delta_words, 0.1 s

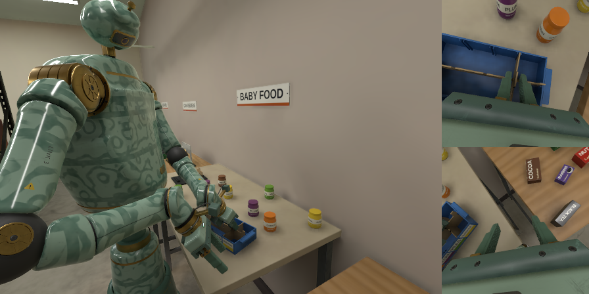R -21 411 485, 58 82 4, 5 1 -100, 64. L 22 477 728, 42 82 39, 68 0 -73, 16. Base. Camera 1388, -1 21 98, 100 5 0

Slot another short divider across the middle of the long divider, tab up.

R right 0 L up 4 tipaway 0 B500500500
